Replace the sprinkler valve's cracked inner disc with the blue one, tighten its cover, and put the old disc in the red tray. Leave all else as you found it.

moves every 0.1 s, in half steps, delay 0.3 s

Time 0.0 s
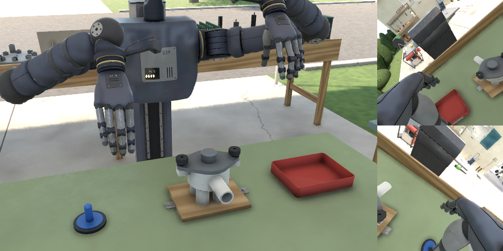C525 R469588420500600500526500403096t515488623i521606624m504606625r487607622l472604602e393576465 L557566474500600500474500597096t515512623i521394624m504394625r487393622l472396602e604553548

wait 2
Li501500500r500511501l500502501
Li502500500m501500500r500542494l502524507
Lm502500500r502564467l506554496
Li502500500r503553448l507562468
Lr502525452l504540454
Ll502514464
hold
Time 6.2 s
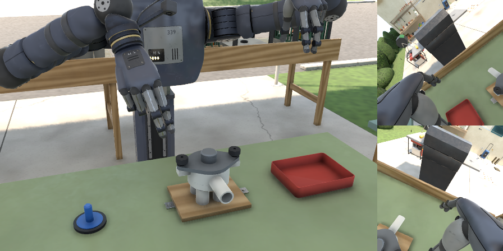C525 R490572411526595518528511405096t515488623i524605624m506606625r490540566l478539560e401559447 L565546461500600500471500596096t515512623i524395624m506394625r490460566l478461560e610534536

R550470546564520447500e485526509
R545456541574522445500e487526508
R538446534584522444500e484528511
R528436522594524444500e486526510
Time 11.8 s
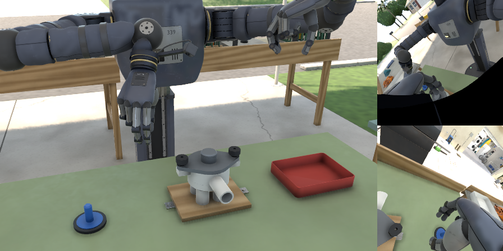C525 R481590428500600500487500401045t515517624i523577625m506577625r490540566l478539559e402548446 L562551460499600500595500469047t515484624i524423625m506422625r490460566l479461559e601539515

R530516509500510500500e542482495 L445584473500532500500e469524457
R530516509500508500500e542476497 L445584475500532500500e465516461
R530516509500508500500e542478499 L447584474498532500500e463522457
R530516507500510500500e544488499 L447582474498532500500
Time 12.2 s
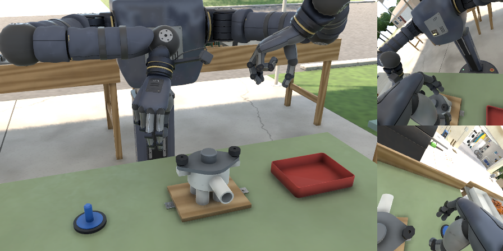C525 R488595430500600500480500402046t515516624i523578625m506578625r490540566l478539559e412545445 L551570454500600501585501448047t515484624i524423625m506422625r490460566l479461560e597546507

R527514506500508498500 L447582474500530500500
R521512505500506500500 L451578476500528500500
R515510506500506500500 L461562482498524500500
R513508506500506500500e518492501 L474540488498516500500
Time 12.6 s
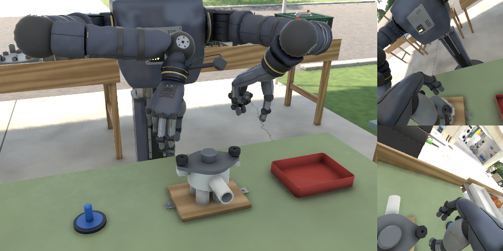C525 R495598432500600500473500404046t515516624i523578625m506578625r490540566l478539559e421541444 L539588448500600500570500428047t515484624i524423625m506422625r490460566l479461560e588551498

R515506506e519482503 L487520494
R513504504500504500500e519484503 L498504500500502500500
R509504503
L500500500
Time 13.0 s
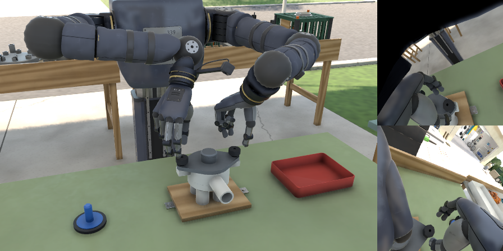C525 R498600433500600500469500405046t515516624i523578625m506578625r490540566l478539559e427541444 L531601444500600500558501418047t515484624i524423625m506422625r490460566l479461560e579558490

hold
hold
hold
hold
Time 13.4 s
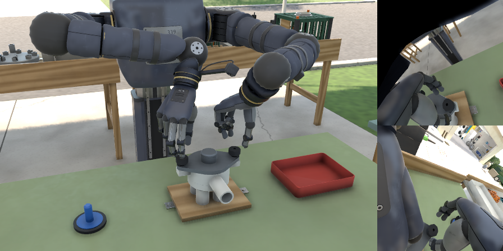C525 R500601433500600500467500405046t515516624i523578625m506578625r490540566l478539559e429539444 L531601444500600500558501418047t515484624i524423625m506422625r490460566l479461560e578558490

R498508502t500506500i500495500m500495500 L498510500t500495500i500505500m500505500
R496520503 L498520500
R496528501 L498528500t500495500i500505500m500505500
R496530501t500504500i500495500m500495500 L498530498t500496500i500505500m500505500
R498524502t500503500i500495500m500495500 L498526500t500496500i500505500m500505500
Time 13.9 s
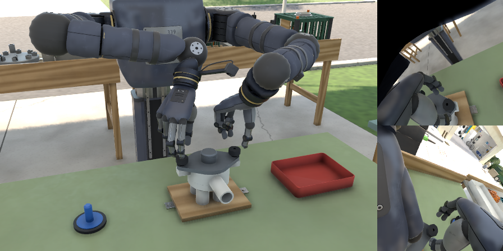C525 R499602433500600500467500405045t515517624i523577625m506577625r490540566l478539559e429540444 L531602444500600500558500418046t515484624i524423625m506423625r490460566l479461560e578558490

R500516502t500503500 L500516502t500496500i500505500m500505500
R500508500t500503500i500495500m500495500 L500508500t500496500i500505500m500505500
R500502500t500504500i500495500m500495500 L500502500t500496500i500505500m500505500
R500500500500498500500 L500500500500498500500t500495500i500505500m500505500
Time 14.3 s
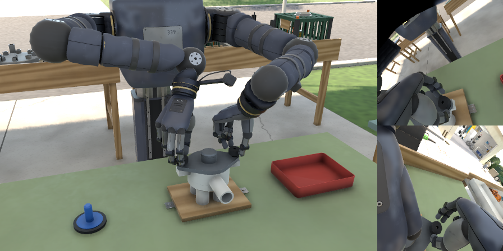C525 R499608433500600500467500405032t515523624i523570625m506570625r490540566l478539559e429543444 L531608444500600501558501418033t515478624i524430625m506430625r490460566l479461560e578562490

R500500500500496500500t500499500i500495500m500495500 L500498500500496500500t499500500i500505500m501505500
R500500500500492500500t500505499i500498499m500498499r500500499 L500500500500492500500t500495499i500503499m500502499r500500499
R500500502500484500500t501516496i499493498m500493497r500500497l501500498 L500500500500484500500t501484496i499507498m500507497r500500497l500500498e514494510
R500500502500458500500t502527491i498489496m500489495e468488501 L500500500500458500500t503473491i498511495m499511494l501500497
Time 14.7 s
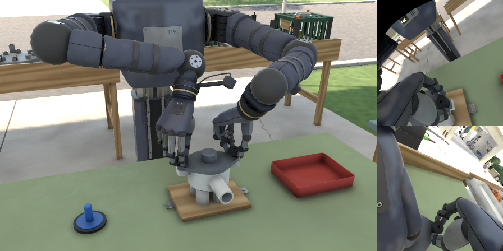C525 R499609433500600500468500405024t515526624i524566625m506565625r490540566l478539559e429544444 L531609444500600501558501419024t515475625i524436626m506435626r490460566l479461560e578562490

R500500500500430500500t502528490i498487496m500488495r500500497l501500497 L500500500500430500500t504471489i497513495m499513494r500500497
R500500500500410498500i498486495m500487494r500500497e416490506 L500498502500410500500t504471490i497515495m499514494r500500497l501499497
R500500500500398498500l501500497 L500498502500398500500r500500497
R500500500500394500500r500500497 L500498500500394500500r500500497l500500498e569498576
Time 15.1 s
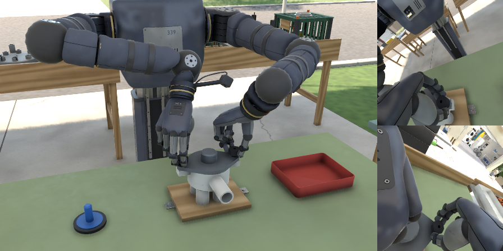C525 R499609433500600500485500401021t516528624i523564625m506564625r490540564l479539558e425542444 L531609444500600501571500430021t515473624i524437625m506436625r490460564l479461558e581562493

R498500500500396500500t502527490m499487495r500500497l500501498e424490519 L500498500498396500500r500500497l500500498
R498500500500410500500l500500498e450480516 L500498502498410500500
R500500500500426500500r500501497l500501498 L500498502498426500500r500499497l500499498
R500500500502434500500 L500500500500434500500
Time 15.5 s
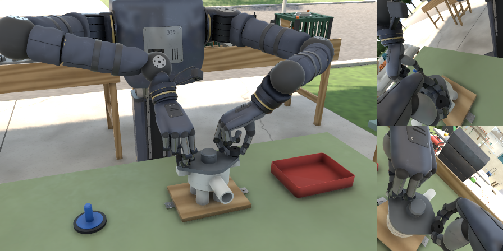C525 R499609433499600500555501417021t516528624i524564625m506564625r490540561l479539555e407541446 L531609444500600501600500496020t515472624i524437625m505437625r490460561l479460555e595563506

R498500500502436498500 L500500500500436500500r500499498l500499498
R498500500500436498500r500501499l500501499 L500500502500436500500
R500500500498436500500e505522495 L500500502500436500500
R500500500500432500500 L500500502502432498500r500499499l500499499
